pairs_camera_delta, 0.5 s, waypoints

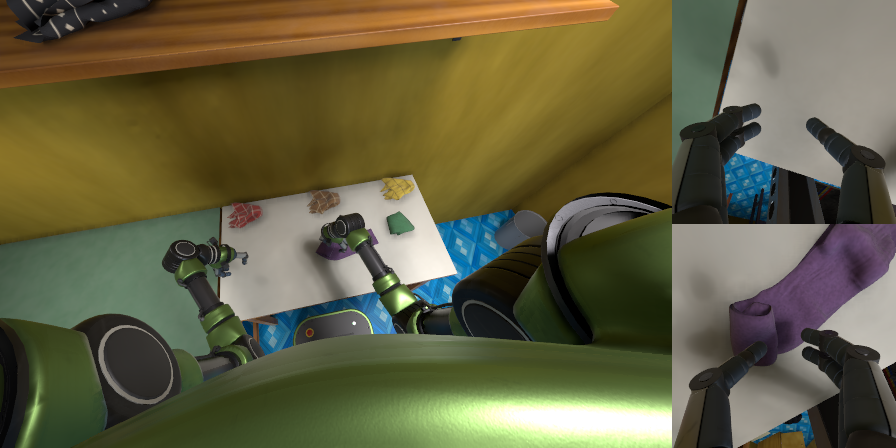R -4 92 942, 8 48 88, 94 27 -23, 38, tips 0 -28 146, 12 27 146, -12 27 147. L -385 163 859, 0 46 89, 85 -47 24, 50, tips 0 34 145, 12 -33 146, -12 -33 146. Base. Head -11 63. Camera 945, 0 -45 -89

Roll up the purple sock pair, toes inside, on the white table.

R: position x=-43 y=-15 z=+5 rotation rx=-3.3 ry=+7.9 rz=-1.4 grip=+1 thumb thumb_x=+0 thumb_y=+0 thumb_z=+0 index index_x=+0 index_y=+0 index_z=+0 middle middle_x=+0 middle_y=+0 middle_z=+0 | L: position x=+0 y=+0 z=+0 grip=+1 thumb thumb_x=+0 thumb_y=+0 thumb_z=+0 index index_x=+0 index_y=+0 index_z=+0 middle middle_x=+0 middle_y=+0 middle_z=+0 | base forward=+0 left=+0 turn_left=+0.0 | head pan=-0.1 tilt=+0.0
